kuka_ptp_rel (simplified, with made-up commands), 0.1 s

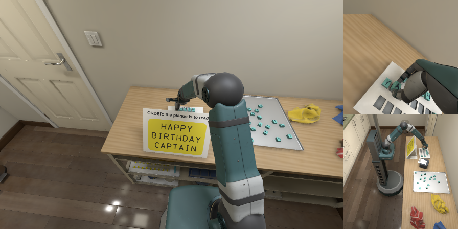R joints -19 42 96 17 19, 617 222 53, -22 13 -97, 98 6 -21, 10, tips 15 29 124, 16 63 125, 7 45 63. Torso joints 620. Base. Camera 16 182 747, 63 7 -77, 12 -99 0

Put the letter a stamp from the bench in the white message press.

PTP_REL {A1 -0.03, A2 0.26, A3 0.29, A4 -0.85, A5 0.02}
GRIP(0.0)
